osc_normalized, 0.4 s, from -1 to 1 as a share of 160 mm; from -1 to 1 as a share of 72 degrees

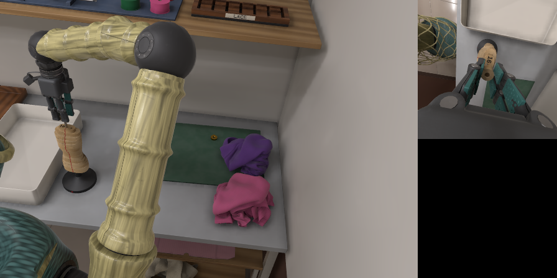R 615 122 326, 0 0 -100, 100 -3 0, 22. Base. Camera -204 -415 1058, 74 6 -67, 15 -99 8

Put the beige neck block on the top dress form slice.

[0.001, 0.000, -0.032, 0.000, 0.000, 0.000, 0.72, 0.000, 0.000, 0.000]
